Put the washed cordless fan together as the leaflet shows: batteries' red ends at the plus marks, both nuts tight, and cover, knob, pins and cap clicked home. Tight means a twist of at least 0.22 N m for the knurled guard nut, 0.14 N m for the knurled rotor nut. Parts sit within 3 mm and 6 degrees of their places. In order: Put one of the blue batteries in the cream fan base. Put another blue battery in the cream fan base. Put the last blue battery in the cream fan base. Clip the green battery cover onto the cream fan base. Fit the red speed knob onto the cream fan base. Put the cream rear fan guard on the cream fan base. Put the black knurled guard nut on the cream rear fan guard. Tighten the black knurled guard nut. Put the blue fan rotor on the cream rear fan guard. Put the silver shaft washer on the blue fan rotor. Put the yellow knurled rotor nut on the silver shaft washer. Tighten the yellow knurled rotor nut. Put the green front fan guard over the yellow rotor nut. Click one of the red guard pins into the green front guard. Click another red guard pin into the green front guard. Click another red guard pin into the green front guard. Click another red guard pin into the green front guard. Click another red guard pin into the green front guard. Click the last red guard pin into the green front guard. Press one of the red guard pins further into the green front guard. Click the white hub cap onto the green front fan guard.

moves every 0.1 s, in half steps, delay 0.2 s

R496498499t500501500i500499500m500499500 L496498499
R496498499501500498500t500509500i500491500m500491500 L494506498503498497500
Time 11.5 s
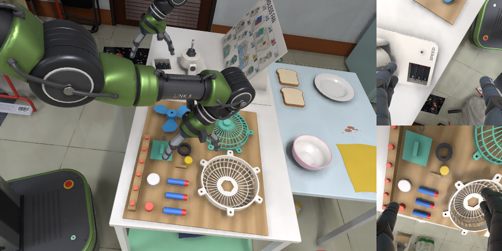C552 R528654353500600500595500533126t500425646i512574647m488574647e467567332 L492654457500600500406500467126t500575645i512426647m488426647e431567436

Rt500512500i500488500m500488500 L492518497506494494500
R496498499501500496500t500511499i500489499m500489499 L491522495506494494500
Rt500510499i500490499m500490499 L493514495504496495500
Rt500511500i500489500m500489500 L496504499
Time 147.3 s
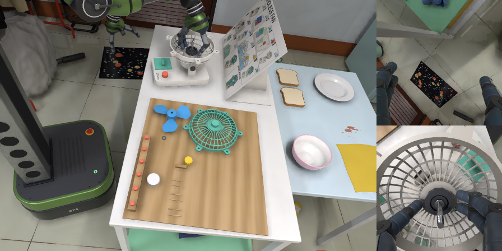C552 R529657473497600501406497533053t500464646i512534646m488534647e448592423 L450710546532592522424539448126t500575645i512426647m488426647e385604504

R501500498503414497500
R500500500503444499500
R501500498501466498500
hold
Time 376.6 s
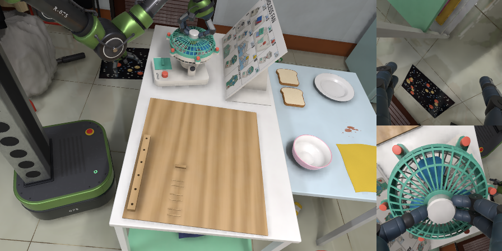C552 R529643473493600502407492535030t500478627i512525631m488525631e457626430 L450751546532592522424538448126t500575645i512426647m488426647e385645504

Rt500511495i500490495
Rt500510496i500491496m500490496
Rm500491496
Rt500509496i500492496
Rt500505498i500496498m500496498
Rt500500499i500501500m500500499
Rt500499500i500502500m500502500
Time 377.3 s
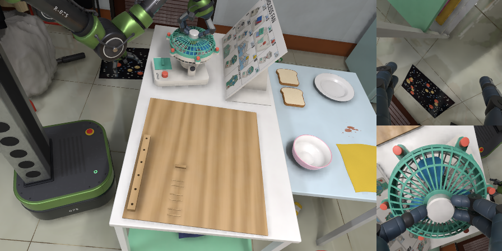C552 R529642473493600502407493535031t500476628i512524631m488525631e457626430 L450751546532592522424538448126t500575645i512426647m488426647e385645504

Rt500498500i500503500m500503500
Rt500497500i500504500m500504500
Rt500492502i500508502m500507502
Rt500488509i500509507m500509507
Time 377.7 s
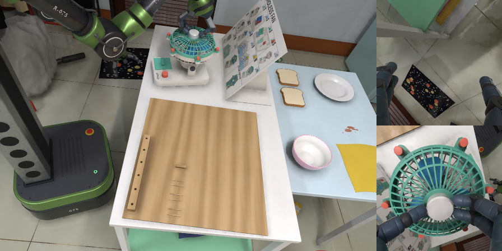C552 R529641473493600502407493535038t500473629i512527631m488528631e457625430 L450751546532592522424539448126t500575645i512426647m488426647e385645504

Ri500508507
Ri500505505m500504505
Rm500501501
R499502497t500497501
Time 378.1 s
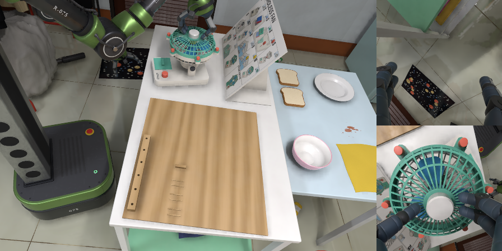C552 R529641473493600502407493535057t500463636i512537638m488538638e457625431 L450751546532592522424539448126t500575645i512426647m488426647e385645504

Rt500497501
Rt500496501
R499502497
R499494497
R499482497t500496501
R493466495502500501500
R481456493503500497500t500501500
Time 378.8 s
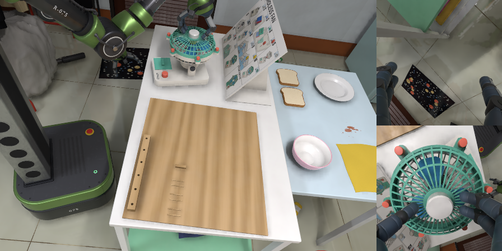C552 R529640473493600502407493535061t500459638i512538639m488537638e458625431 L450751546532592522424539448126t500575645i512426647m488426647e385645504

R465446490508500490500
R451436487512500483500
R446432485516500478500
R446436485519500477500t500501500
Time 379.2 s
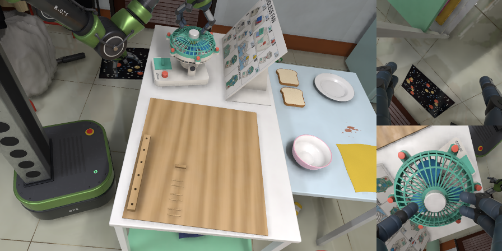C552 R525632472498600506406496535061t500460638i512538639m488538638e456626430 L450751546532592522424538448126t500575645i512426647m488426647e385645504

R450444485518500479500
R452450485514500484500
R458462487
R469476491500500500500
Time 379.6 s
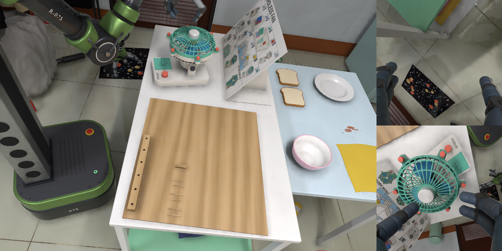C552 R516621470511598516407505535060t500461638i512538639m488538638e450630428 L450751546532592522424539448126t500575645i512426647m488426647e385645504

R479490495495500507500
R488498498492500510500
R492502497492500510500
hold
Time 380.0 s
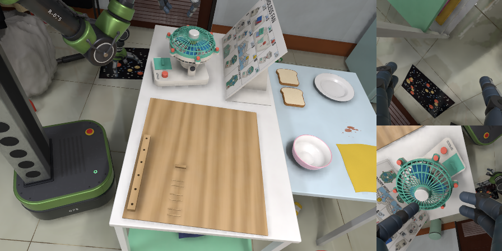C552 R512619469510598515406504535060t500461638i512538639m488538638e449630429 L450751546532592522424538448126t500575645i512426647m488426647e385645504

hold
hold
hold
hold
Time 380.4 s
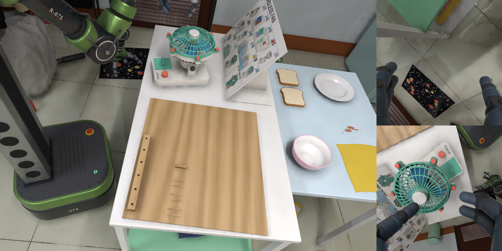C552 R512619469507599513406502535060t500461638i512538639m488538638e450629430 L450751546532592522424539448126t500575645i512426647m488426647e385645504

hold
hold
hold
hold
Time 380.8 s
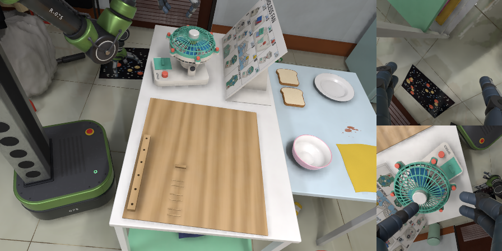C552 R512619469507599513406502535060t500461638i512538639m488538638e450629430 L450751546532592522424538448126t500575645i512426647m488426647e385645504

hold
hold
hold
hold
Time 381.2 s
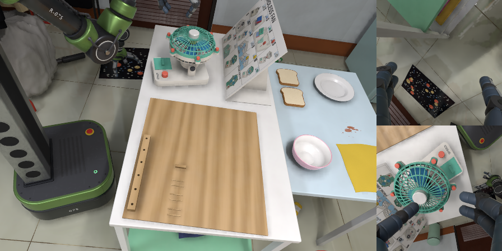C552 R512619469507599513406502535060t500461638i512538639m488538638e450629430 L450751546532592522424538448126t500575645i512426647m488426647e385645504

done
